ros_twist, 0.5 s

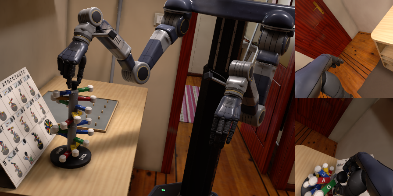R 599 -362 1050, 0 -1 -100, 100 10 0, 26, tips 15 19 124, 15 75 125, 6 44 74, -10 40 64, -22 39 59. L 472 126 951, 0 0 -100, -100 0 0, 96, tips 15 12 123, 21 -106 124, 4 -106 125, -13 -107 122, -28 -104 102. Base. Camera 1460 254 1417, -87 -35 -35, -41 90 12

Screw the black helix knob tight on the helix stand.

right_twist: {linear: {x: 0.001, y: -0.001, z: 0.000}, angular: {x: 0.00, y: 0.00, z: 1.78}}
right_gripper: {position: 0.018}
right_thumb: {thumb_x: 0.000, thumb_y: 0.008, thumb_z: 0.000}
right_index: {index_x: -0.001, index_y: -0.009, index_z: 0.000}
right_middle: {middle_x: 0.000, middle_y: 0.000, middle_z: 0.002}
right_ring: {ring_x: 0.000, ring_y: 0.000, ring_z: 0.008}
right_little: {little_x: -0.001, little_y: 0.000, little_z: 0.004}
left_twist: {linear: {x: 0.000, y: -0.001, z: 0.000}, angular: {x: 0.00, y: 0.00, z: 0.00}}
left_gripper: {position: 0.096}
left_thumb: {thumb_x: 0.000, thumb_y: 0.000, thumb_z: 0.000}
left_index: {index_x: 0.000, index_y: 0.000, index_z: 0.000}
left_middle: {middle_x: 0.000, middle_y: 0.000, middle_z: 0.000}
left_ring: {ring_x: 0.000, ring_y: 0.000, ring_z: 0.000}
left_little: {little_x: 0.000, little_y: 0.000, little_z: 0.000}
cmd_vel: {linear: {x: 0.000, y: 0.000}, angular: {z: 0.000}}
